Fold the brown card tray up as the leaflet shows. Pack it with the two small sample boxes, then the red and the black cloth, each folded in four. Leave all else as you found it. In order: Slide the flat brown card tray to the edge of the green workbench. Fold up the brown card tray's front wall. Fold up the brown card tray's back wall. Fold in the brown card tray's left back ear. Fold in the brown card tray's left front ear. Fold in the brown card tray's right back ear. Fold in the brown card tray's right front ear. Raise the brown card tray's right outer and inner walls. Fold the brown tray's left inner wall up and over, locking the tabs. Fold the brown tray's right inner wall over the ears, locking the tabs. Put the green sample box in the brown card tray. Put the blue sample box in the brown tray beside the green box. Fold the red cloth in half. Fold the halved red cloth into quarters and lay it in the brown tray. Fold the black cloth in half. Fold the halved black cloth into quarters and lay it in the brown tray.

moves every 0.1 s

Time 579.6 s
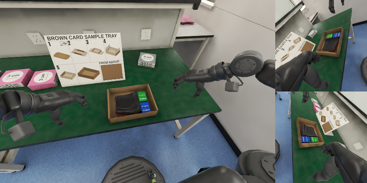C550 R563591329500600500414500552079t515500624i521594625m504594625r487594622l473592608e636541261 L445591297500600500445500416079t515501624i521406626m504406625r488406622l472406608e381587237 E483543

hold
L499499500
hold
hold
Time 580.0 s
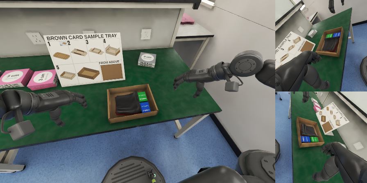C551 R563591329500600500414500552079t515500624i521594625m504594625r487594622l473592608e636541261 L445591297500600499445499416079t515501624i521406626m504406625r488406622l472406608e381587237 E483543

hold
hold
hold
hold
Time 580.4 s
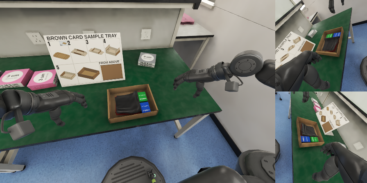C551 R563591329500600500414500552079t515500624i521594625m504594625r487594622l473592608e636541261 L445591297500600499445499416079t515501624i521406626m504406625r488406622l472406608e381587237 E483543

hold
hold
hold
hold
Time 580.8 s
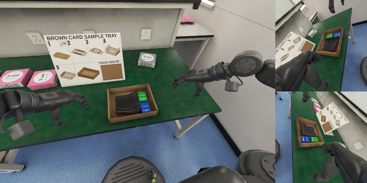C551 R563591329500600500414500552079t515500624i521594625m504594625r487594622l473592608e636541261 L445591297500600499445499416079t515501624i521406626m504406625r488406622l472406608e381587237 E483543

done
